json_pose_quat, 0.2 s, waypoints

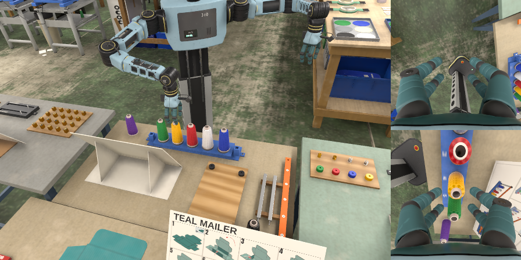R 436 -207 181, -1 -1 -100, 90 -43 0, 49, tips 18 -33 131, 19 33 131, -19 32 131, -19 -32 131. L 399 474 353, 0 0 -100, 62 -78 0, 48, tips 19 32 131, 19 -32 131, -19 -32 131, -19 32 131. Base. Camera 1492 -284 968, -76 12 -64, 22 97 -7
{"right": {"position": [0.436, -0.207, 0.181], "rotation": [0.003, 0.845, 0.535, -0.005], "gripper": 0.049, "thumb": [0.018, -0.033, 0.131], "index": [0.019, 0.033, 0.131], "middle": [-0.019, 0.032, 0.131], "ring": [-0.019, -0.032, 0.131]}, "left": {"position": [0.399, 0.474, 0.353], "rotation": [0.001, -0.945, -0.328, 0.000], "gripper": 0.048, "thumb": [0.019, 0.032, 0.131], "index": [0.019, -0.032, 0.131], "middle": [-0.019, -0.032, 0.131], "ring": [-0.019, 0.032, 0.131]}, "base": [0.000, 0.000, 0.000]}

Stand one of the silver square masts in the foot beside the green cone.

{"right": {"position": [0.440, -0.207, 0.183], "rotation": [0.004, 0.854, 0.520, -0.003], "thumb": [0.018, -0.032, 0.131], "middle": [-0.019, 0.033, 0.131]}, "left": {"position": [0.400, 0.474, 0.354], "rotation": [-0.001, -0.945, -0.327, -0.001], "thumb": [0.018, 0.033, 0.131]}, "base": [0.000, -0.001, 0.000]}
